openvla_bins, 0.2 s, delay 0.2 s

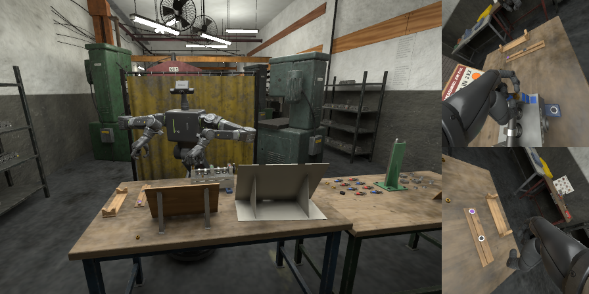R -475 73 1251, -7 94 33, -67 20 -71, 18, tips 17 24 107, 17 70 108, 6 43 74, -10 40 66, -22 39 60. L -172 122 1295, 1 97 26, 83 -15 53, 2, tips 8 -35 106, 28 -58 108, 7 -45 69, -10 -42 62, -21 -40 55. Base. Camera 590, -1 -97 -26

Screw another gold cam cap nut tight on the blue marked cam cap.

128 128 128 128 128 128 47 128 128 128 128 128 128 128 128 128 128 128 128 128 128 128 128 127 129 128 128 128 17 131 128 128 125 128 128 128 128 128 128 128 128 128 128 128 128 128 128
